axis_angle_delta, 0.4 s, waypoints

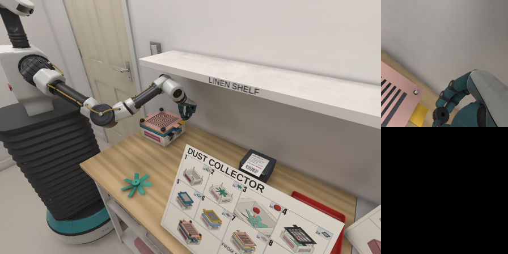R 541 -538 132, -1 0 -100, 97 24 0, 17, tips 15 32 124, 23 64 125, 6 64 125, -10 42 56, -22 41 51. Base. Camera -13 -1216 647, 55 63 -55, 75 -66 -1

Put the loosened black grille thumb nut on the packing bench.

position: 1.0 -4.9 -6.0; rotation: -0.02 0.00 -1.00 16.5; gripper: 0.2; thumb: 0.1 2.0 -0.7; index: -0.1 -1.1 -0.4; middle: 0.0 -1.0 -0.4; ring: 0.0 0.1 0.0; little: 0.1 0.0 0.0
base: 0.0 0.0 0.0
